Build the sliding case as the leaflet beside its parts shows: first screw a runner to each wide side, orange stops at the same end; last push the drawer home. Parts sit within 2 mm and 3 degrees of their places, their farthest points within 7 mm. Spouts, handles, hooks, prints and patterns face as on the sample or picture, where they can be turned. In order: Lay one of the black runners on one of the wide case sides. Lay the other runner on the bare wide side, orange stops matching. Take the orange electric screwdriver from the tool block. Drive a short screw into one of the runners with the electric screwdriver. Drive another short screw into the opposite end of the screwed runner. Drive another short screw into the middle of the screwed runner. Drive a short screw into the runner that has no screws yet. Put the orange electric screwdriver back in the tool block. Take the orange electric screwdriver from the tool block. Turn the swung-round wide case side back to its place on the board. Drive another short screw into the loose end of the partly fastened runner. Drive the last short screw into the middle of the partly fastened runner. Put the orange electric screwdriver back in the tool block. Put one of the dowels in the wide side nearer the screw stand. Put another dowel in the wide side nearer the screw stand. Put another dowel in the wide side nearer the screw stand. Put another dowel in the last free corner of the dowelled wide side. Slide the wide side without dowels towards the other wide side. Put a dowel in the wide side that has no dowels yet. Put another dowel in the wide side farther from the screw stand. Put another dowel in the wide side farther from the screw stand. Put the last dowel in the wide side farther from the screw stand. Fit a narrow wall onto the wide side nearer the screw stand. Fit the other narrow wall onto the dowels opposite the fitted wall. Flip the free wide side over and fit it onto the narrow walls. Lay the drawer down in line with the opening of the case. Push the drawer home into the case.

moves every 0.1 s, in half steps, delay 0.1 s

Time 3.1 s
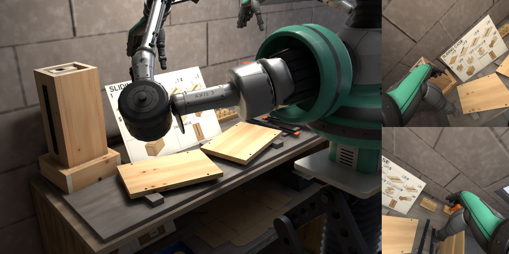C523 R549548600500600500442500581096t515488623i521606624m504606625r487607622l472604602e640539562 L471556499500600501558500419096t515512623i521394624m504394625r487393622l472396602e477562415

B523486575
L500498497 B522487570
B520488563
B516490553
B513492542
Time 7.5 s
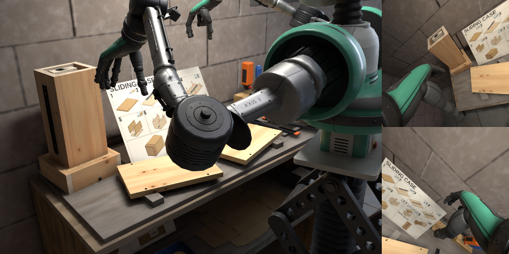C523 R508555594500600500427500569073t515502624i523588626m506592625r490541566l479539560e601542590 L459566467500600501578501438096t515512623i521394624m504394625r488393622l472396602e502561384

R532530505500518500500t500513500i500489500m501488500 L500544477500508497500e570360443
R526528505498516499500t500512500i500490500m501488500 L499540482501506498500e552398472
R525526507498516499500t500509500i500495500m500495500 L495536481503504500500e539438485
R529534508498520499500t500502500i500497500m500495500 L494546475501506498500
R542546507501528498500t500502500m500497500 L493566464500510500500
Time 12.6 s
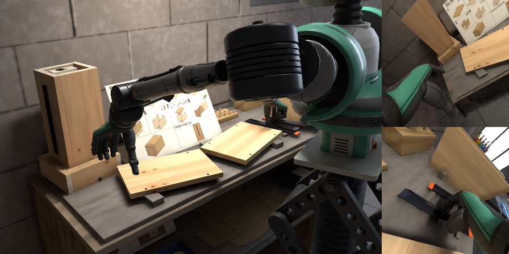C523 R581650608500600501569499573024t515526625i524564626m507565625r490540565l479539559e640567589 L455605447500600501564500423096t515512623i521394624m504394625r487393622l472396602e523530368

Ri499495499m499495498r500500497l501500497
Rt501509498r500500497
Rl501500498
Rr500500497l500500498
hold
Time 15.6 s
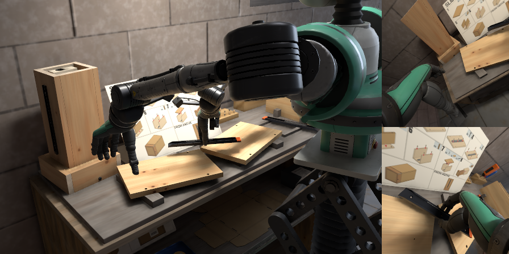C523 R506634537501600501492499600023t515527624i524565626m506565625r490543556l478542551e567558569 L455605447500600501564500423096t515512623i521394624m504394625r487393622l472396602e523530369

R424498426499474502500
R422498427499474502500e464530432
R426500430500476503500e474552432
R432504437500478503500i499494498e483558434
R444512449500482503500e489552439
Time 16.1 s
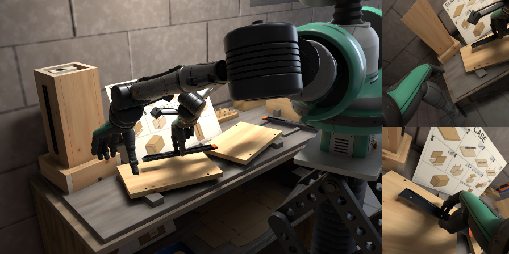C523 R486634518501600501469500595023t515527624i524565626m506565625r490543556l478542551e556564550 L455605447500600501564500423096t515512623i521394624m504394625r487393622l472396602e523530368

R457520461499486502500e494546445
R477528477e500534464
R492530494
R499522502
R500508503
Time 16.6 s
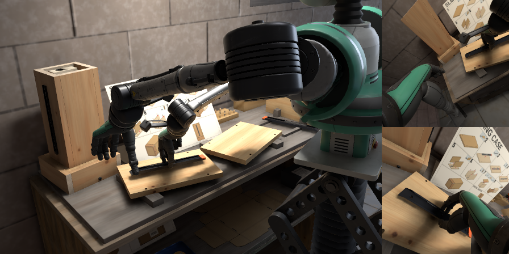C523 R478640511501600500462500592023t515527624i523564625m506565625r490543556l478542551e554574538 L455605447500600501564500423096t515512623i521394624m504394625r487393622l472396602e523530369

hold
hold
R500506503503500500500
R499514504
R499512504503502500500
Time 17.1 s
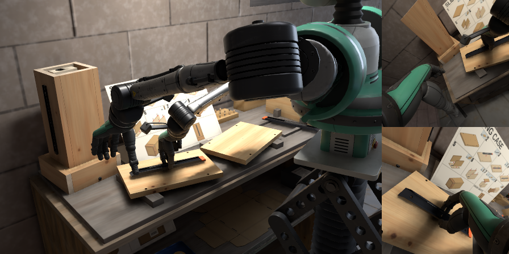C523 R478641511500600501462499592023t515527624i523564625m506565625r490543556l478542551e555574538 L455605447500600501564500423096t515512623i521394624m504394625r487393622l472396602e523530369

hold
R501498498
hold
hold
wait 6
R500500500t501505499i500497499m500498499
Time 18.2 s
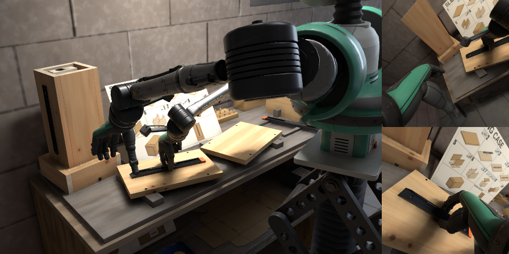C523 R478643511500600502463498593023t515527624i523564625m506565625r490543556l478542551e555575537 L455605447500600501564500423096t515512623i521394624m504394625r487393622l472396602e523530369

Rt500501500i500499500m500499500
Rt500499500i500501500m500501500
Rt500499500i500502500m500502500
Rt500498500i500503500m500503500
Rt500497500i500503500m500503500
Ri500504500m500504500r500500501l500500501
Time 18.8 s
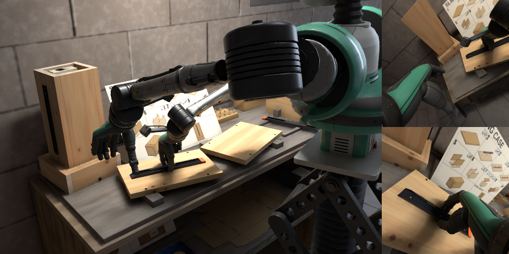C523 R478643511500600502463498593027t514524625i524566625m506567625r490543556l478542551e555575537 L455605447500600501564500423096t515512623i521394624m504394625r487393622l472396602e523530369

Rt500499500r500499504l501498503
Ri500502500l501497504
Rr500498506l500499504
Rr500500504l500500503
Rr500500504l500500503
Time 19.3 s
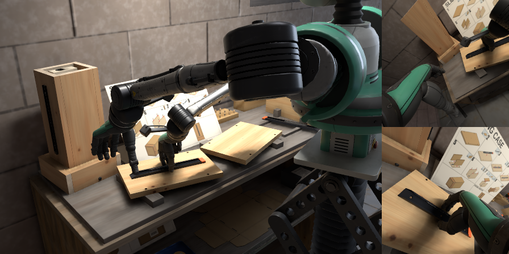C523 R478643511500600502463498593033t514522625i524570625m506571625r490541560l478539555e555575537 L455605447500600501564500423096t515512623i521394624m504394625r487393622l472396602e523530369

Rr500500502
Rr500500502l501500502
Rr500500502
R500486500t501498500i500502500m500502500l501500501
R500466500r500499501
R515452514500502500500i500502500l500499501
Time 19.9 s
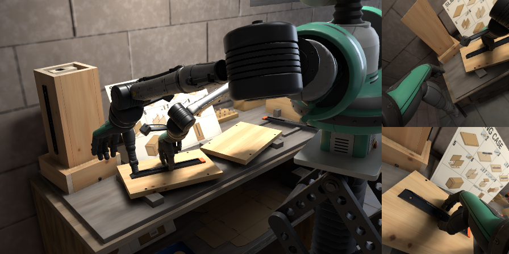C523 R478641511500600502463498593035t515522625i524571625m506572625r490541566l479540559e554575537 L455605447500600501564500423096t515512623i521394624m504394625r487393622l472396602e523530369

R539450535500508500500
R561462555500514500500
R575478566500518500500
R583494572500520500500e536476584
R585500573501522498500e539466581
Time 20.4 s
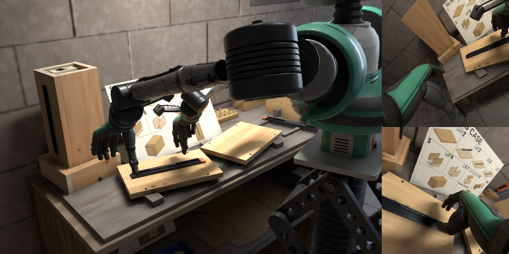C523 R489632521500600502471498596037t515520625i524573626m506573625r490540566l478539560e559571552 L455605447500600501564500423096t515512623i521394624m504394625r487393622l472396602e523530369

R584500575501522498500e545474576
R585500573500522497500e549468571
R585500573500520497500e548452565
R585500573500520497500e550444559
R585500573498522499500e559452558
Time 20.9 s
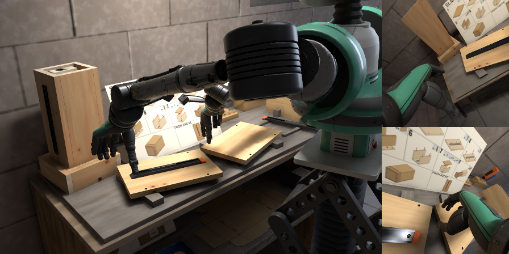C523 R511631540500600502489498599037t515520625i524573626m506573625r490540566l478539560e571562572 L455604447500600501564500423096t515512623i521394624m504394625r487393622l472396602e523530368

R585500573500522500500
R585502573501522498500
R585500573500522497500
R585500573498520499500
R583500572500520500500
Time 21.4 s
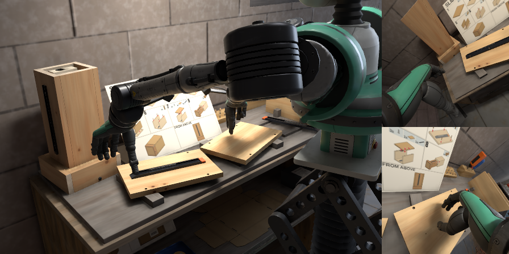C523 R535631561500600501510499600037t515520625i524573626m506573625r490540566l478539560e589555586 L455605447500600501564500423096t515512623i521394624m504394625r487393622l472396602e523530369

R583500572501520498500
R582500571501522498500
R582500571500522500500
R582498571500520500500
R583500572500520497500
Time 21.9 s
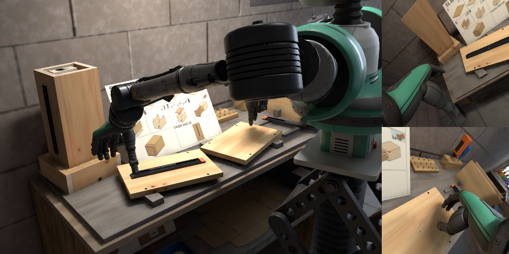C523 R556632579500600501528499596037t515520625i524573626m506573625r490540566l478539560e615553593 L455605447500600501564500423096t515512623i521394624m504394625r487393622l472396602e523530368

R583500572501520498500
R582500571500520500500
R582498571500520500500
R580498573500520500500
R582500571500520500500
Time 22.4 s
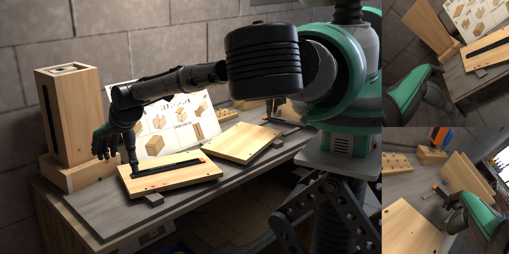C523 R578631598500600500545499590037t515520625i524573626m506573625r490540566l478539560e642553591 L455605447500600501564500423096t515512623i521394624m504394625r487393622l472396602e523530369

R580502570501520498500
R575506566501520498500
R563516556501516498500
R547528541500512500500
R529538525
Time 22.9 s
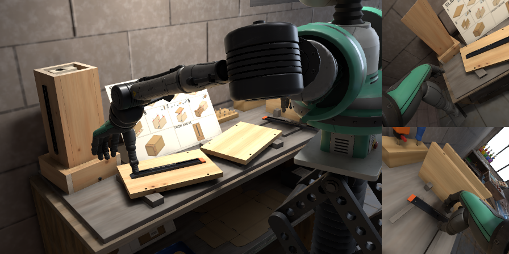C523 R597634615501600500558499581037t515520625i524573626m506573625r490540566l478539560e660554583 L455604447500600501564500423096t515512623i521394624m504394625r487393622l472396602e523530368

R513538510
R502530501
R498514499502502501500
hold
hold
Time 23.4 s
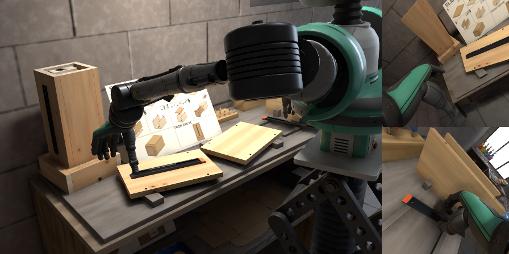C523 R600641617501600500560499580037t515520625i524573626m506573625r490540566l478539560e659554583 L455605448500600501564500423096t515512623i521394624m504394625r487393622l472396602e523530369

R500512500
R500526500
R501534498
R501532498
R501526498500498500500
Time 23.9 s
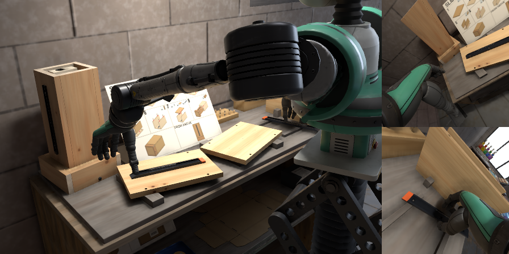C523 R600646617501600501560499580037t515520625i524573626m506573625r490540566l478539560e657555584 L455605447500600501564500423096t515512623i521394624m504394625r487393622l472396602e523530369

R501518498
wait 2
R500500500
hold
Rt500504500i500497500m500497500
Rt500506500i500495500m500495500
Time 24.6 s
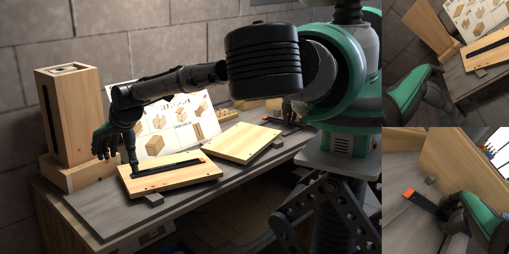C523 R600650616501600501560499580037t515521625i524573626m506573625r490540566l478539560e655555585 L455605447500600501564500423096t515512623i521394624m504394625r487393622l472396602e523530369

Rt500506500i500495500m500495500
Rt500505500i500494500m500495500
Rt500505500i500494500m500495500
Rt499500500i500494500m500495500
Rt500504499i500498499m500499499
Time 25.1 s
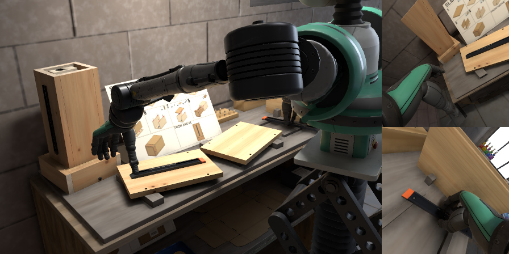C523 R600650616501600501560499580024t515526625i524566626m506566626r490540566l478539560e655555585 L455605447500600501564500423096t515512623i521394624m504394625r487393622l472396602e523530369

Rt501509497i499498498m500498498r500500498l501501498
Rt501512497i499498499r500500497
Ri499496499m500496499l501501497
Rt500508498i500494499r500500497
Rr500500497l501500498
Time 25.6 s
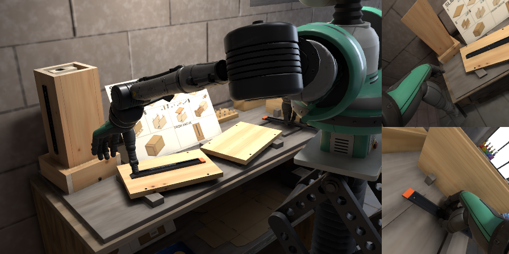C523 R600650616501600501560499580023t515528624i523566626m506566625r490540563l479540557e655555585 L455605447500600501564500423096t515512623i521394624m504394625r487393622l472396602e523530369

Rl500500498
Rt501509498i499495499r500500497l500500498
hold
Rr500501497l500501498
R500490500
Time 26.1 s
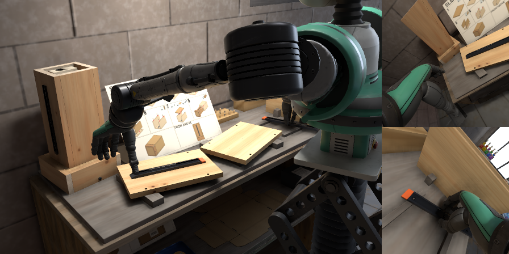C523 R600650616501600501560499580023t515528624i524565626m506566625r490540559l479540554e655555585 L455605447500600501564500423096t515512623i521394624m504394625r487393622l472396602e523530369

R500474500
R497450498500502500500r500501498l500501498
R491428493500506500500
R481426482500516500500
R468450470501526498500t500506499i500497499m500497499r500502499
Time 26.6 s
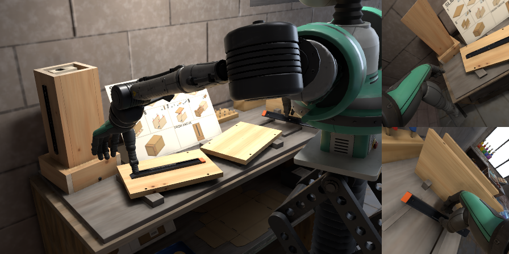C523 R599638616500600501562499578014t516534623i523562625m506563625r490542556l478542551e659554583 L455604447500600501564500423096t515512623i521394624m504394625r487393622l472396602e523530369

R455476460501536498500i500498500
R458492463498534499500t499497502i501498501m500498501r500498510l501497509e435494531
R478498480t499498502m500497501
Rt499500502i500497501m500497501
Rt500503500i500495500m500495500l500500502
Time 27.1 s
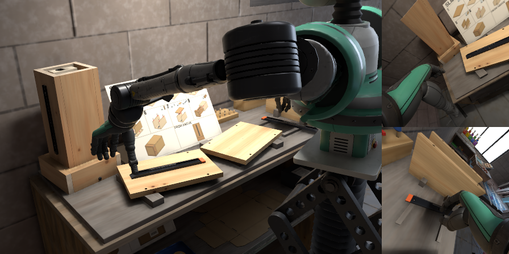C523 R591633608501600501578499562010t515534624i524559625m506559625r490540565l479539559e648553589 L454605448500600501564500423096t515512623i521394624m504394625r487393622l472396602e523530369

R503500500500500500500t500505500i500494500m500495500
Rt500505500i500494500m500495500
Rt500502500i500497500m500498500
R505504504500496500500t500493500i500510500m500508500
R513510510500490500500t500486500i500515500m500514500
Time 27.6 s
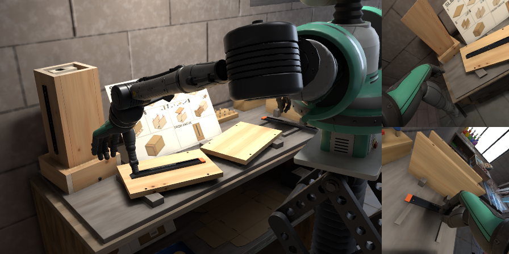C523 R591633608501600501578499562000t515540624i524552626m506554625r490540566l479539560e648553589 L455605447500600501564500423096t515512623i521394624m504394625r487393622l472396602e523530369

R522518514500486500500t500482500i500519500m500518500
R527524518499482502500m500512500
R528524519499480502500t500493500
R525520517500482500500
R520516513502484501500
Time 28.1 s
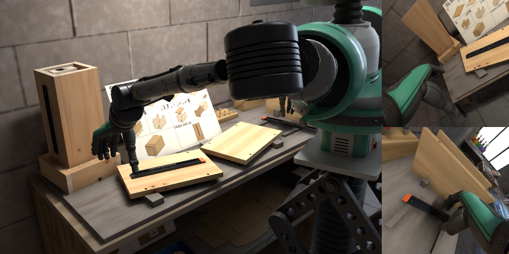C523 R597639612501600500568500573037t515521625i524572626m506573625r490540566l479539560e655554586 L455604447500600501564500423096t515512623i521394624m504394625r487393622l472396602e523530369

R517514511502488501500
R512508507500492500500
R505504504
hold
hold
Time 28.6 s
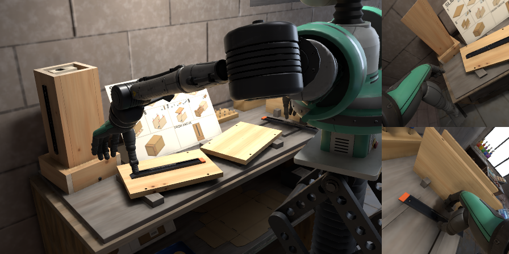C523 R600641614501600500562499578037t515520625i524573626m506573625r490540566l479539560e659554583 L455604447500600501564500423096t515512623i521394624m504394625r487393622l472396602e523530369

R500502500
R501520498
R500538497
R498542499
R500532500
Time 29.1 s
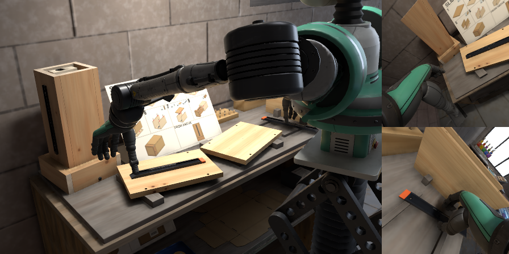C523 R600646614501600500562499578037t515520625i524573626m506573625r490540566l479539560e657554585 L455604447500600501564500423096t515512623i521394624m504394625r487393622l472396602e523530369

R502518501
hold
hold
hold
Rt500504500i500495500m500497500
Rt500506500i500493500m500495500
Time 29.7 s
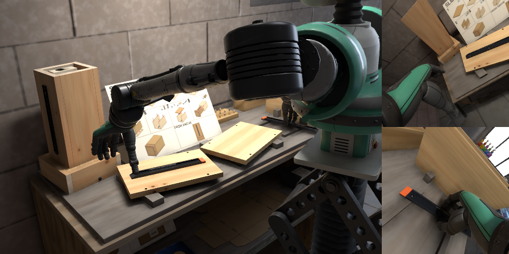C523 R600650614501600500562499578037t515520625i524573626m506573625r490540566l479539560e654555586 L455605447500600501564500423096t515512623i521394624m504394625r487393622l472396602e523530369

Rt500506500i500493500m500495500
Rt500505500i500493500m500495500
Rt500505500i500493499m500495500
Rt500500499i500498499m500495500
Rt500500499i499499499m500495500
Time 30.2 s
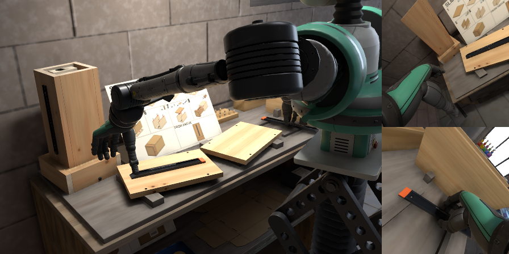C523 R600650614501600500562499578025t515526625i524565626m506566625r490540566l479539560e654555586 L455605447500600501564500423096t515512623i521394624m504394625r487393622l472396602e523530369

Rt501507498i499495499m500499499
Rt501513498i499493499m500499499r500500497l501501498
Rt501514498m500499499
Rt501512498i499493498m500497499r500500497l501500497
Rt501510498r500500497l501500497
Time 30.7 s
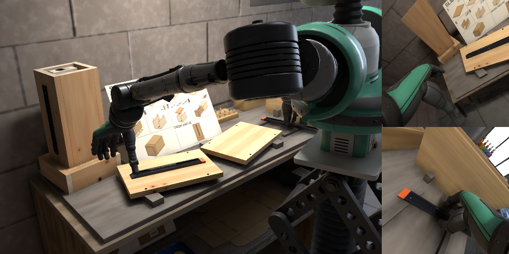C523 R600650614501600500562499578023t515526624i524564626m506565625r490540564l479539559e654555586 L455605447500600501564500423096t515512623i521394624m504394625r487393622l472396602e523530369

Rm500496498r500500497
Rr500500497l500500498
Rr500500497l500500498
R500496500
R500482500r500501498l500501498
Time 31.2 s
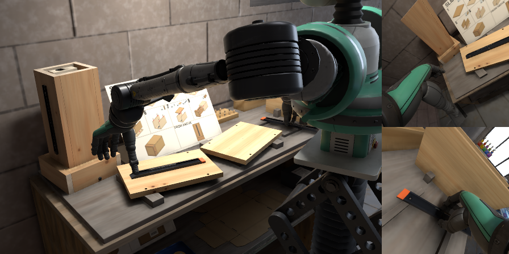C523 R600650614501600500562499578023t514526625i524563626m507565625r490540559l479539554e654555586 L455605447500600501564500423096t515512623i521394624m504394625r487393622l472396602e523530369

R498462499
R494438495500504500500
R487422490500512500500t502511497r499501498l500501498
R474436475500522500500
R460462464500532500500
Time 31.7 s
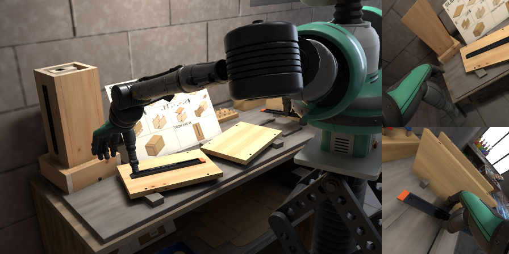C523 R598636613500600500567500574023t515526625i524563626m507565625r490541557l478541552e658554584 L455604447500600501564500423096t515512623i521394624m504394625r487393622l472396602e523530369

R451486459500538500500t502511498r500502499l500501499
R448496460500540500500e421494533
R450500456498538499500
R452498458500538500500
R453500456500538500500
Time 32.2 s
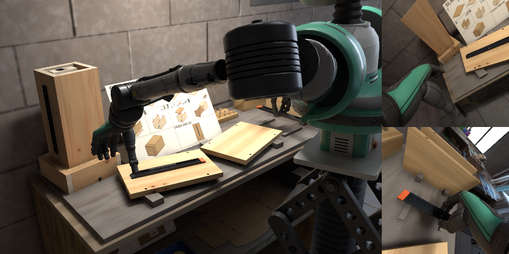C523 R587633603500600501586500551023t515526625i524563626m507565625r490543556l478542551e642553591 L455605448500600501564500423096t515512623i521394624m504394625r487393622l472396602e523530369

R452500458500540500500
R452498458498540499500
R452500458498538499500
R452500458499538502500
R452498458499538502500
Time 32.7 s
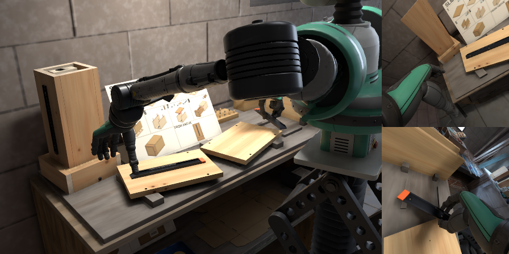C523 R573634591501600501599499515023t515526625i524563626m507565625r490543556l478542551e625554593 L455605447500600501564500423096t515512623i521394624m504394625r487393622l472396602e523530369

R452498458500538500500
R452498458500538500500
R451498459499538502500
R453500459499538502500
R452500458500538500500e461506492
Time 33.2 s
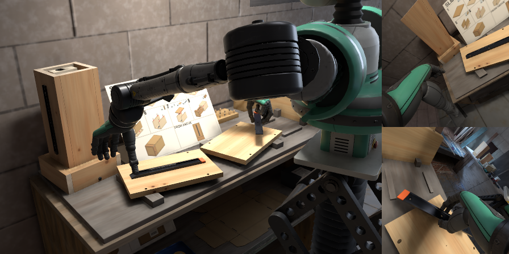C523 R560633580501600500598499480023t515526625i524563626m507565625r490543556l478542551e611557593 L455605447500600501564500423096t515512623i521394624m504394625r487393622l472396602e523530369

R452498458500538500500e463504492
R455498460500536500500e466506491
R458504463499534502500t503511498i498492498m499497500e473508492
R465510467499530502500
R470518474499524502500
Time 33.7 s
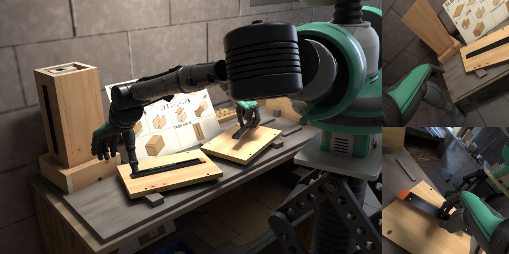C523 R548634569501600500586500449023t515526625i524564626m506565625r490543556l478542551e602559590 L455605447500600501564500423096t515512623i521394624m504394625r487393622l472396602e523530369

R481526485502514501500
R494530495502506501500
R501522498
hold
Rt501511497
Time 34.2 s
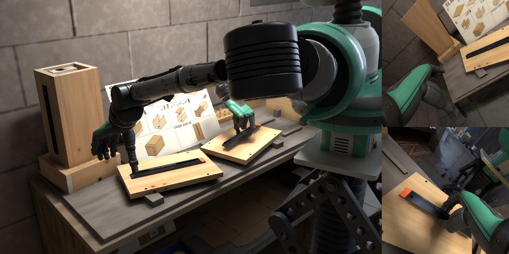C523 R545640566500600501581500441023t516526625i523564626m506564626r490543556l478542551e598563589 L455605447500600501564500423096t515512623i521394624m504394625r487393622l472396602e523530369

R500498500
R500500500
R501508498503498500500
R501516498
R501512498503498500500
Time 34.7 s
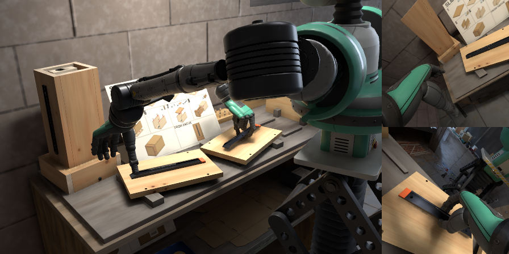C523 R545641566500600501581501442023t516526625i523564626m506564626r490543556l478542551e598563589 L455605447500600501564500423096t515512623i521394624m504394625r487393622l472396602e523530369

Rt500510498
R501500498
hold
R500500500500502500500
R500498500500504500500
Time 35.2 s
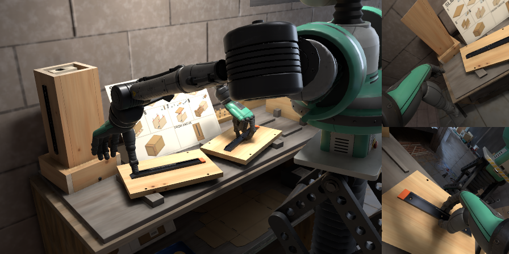C523 R545643566500600503582501442023t514526625i523563626m506564626r490543556l478542551e597564588 L455605447500600501564500423096t515512623i521394624m504394625r487393622l472396602e523530369

R500498500500506500500
hold
hold
hold
R502500501500502500500
R502500501500504500500
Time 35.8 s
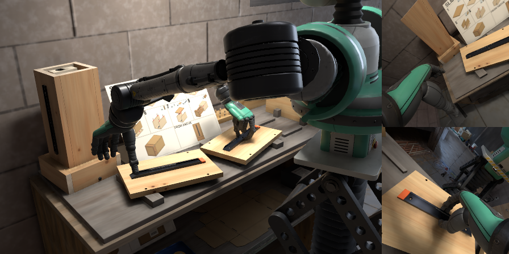C523 R545643566500600503580501440023t514526625i523563626m506564626r490543556l478542551e598564588 L455605447500600501564500423096t515512623i521394624m504394625r487393622l472396602e523530369

R500498500500504500500
hold
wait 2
R500500500t501505499i500496499m500499499
Rt499500500i500499500m500499500
Rt500499500i500501500m500501500
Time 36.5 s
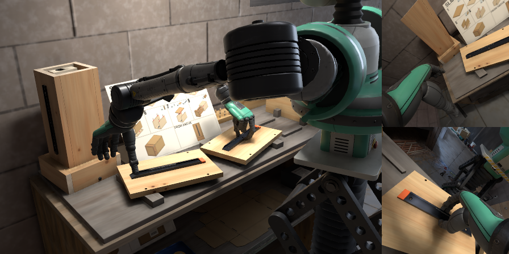C523 R545643566501600503579501438023t514526625i524563626m506565626r490543556l478542551e598564588 L455605447500600501564500423096t515512623i521394624m504394625r487393622l472396602e523530369

Rt500499500i500502500m500502500
Rt501498500i500503500m500503500
Rt500497500i500503500m500503500
Rt501496500i500507500m500505500r500499504l500498503
Rt501499499i500505499r500499503
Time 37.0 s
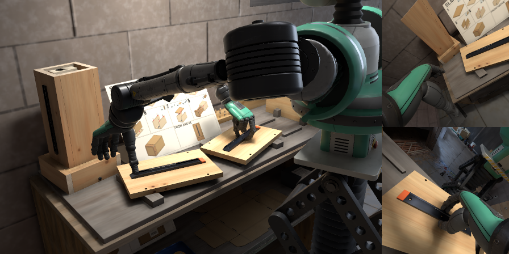C523 R545643566501600503579501438030t514523625i524566626m506568626r490543556l478542551e598564588 L455605447500600501564500423096t515512623i521394624m504394625r487393622l472396602e523530369

Rt501501499r500498507l501498506
Rr500499504l501500504
Rt500501500m501500500l501500503
Rr500500502l500500502
Ri500499500r500500502
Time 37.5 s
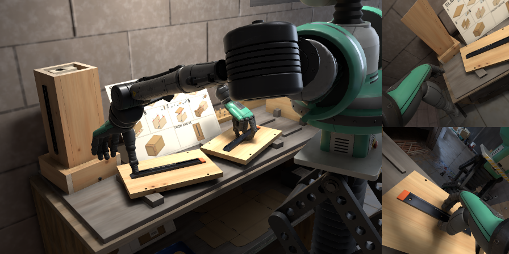C523 R545643566501600503579501438034t515522624i524571625m506571626r490541563l479540557e598564588 L455605447500600501564500423096t515512623i521394624m504394625r487393622l472396602e523530369

Rr500500502l500500502
Rr500500502
R500500500500498500500
R497500500497494500500r500499501l501499501
R496500502496492502500
R497500500497492500500
hold
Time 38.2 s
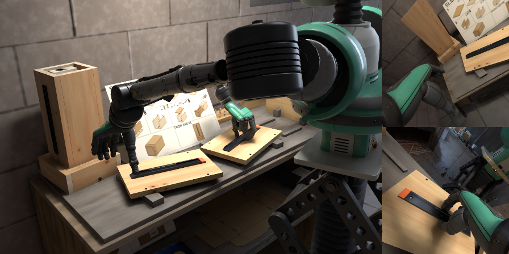C523 R545643566500600501581501441034t515523624i524570625m507571626r490540566l479539560e598564588 L455605447500600501564500423096t515512623i521394624m504394625r487393622l472396602e523530369

R500500500500498500500
hold
hold
Rt500502500i500497500m500496500
Rt500505500i500495500m500494500
Ri500495500m500494499
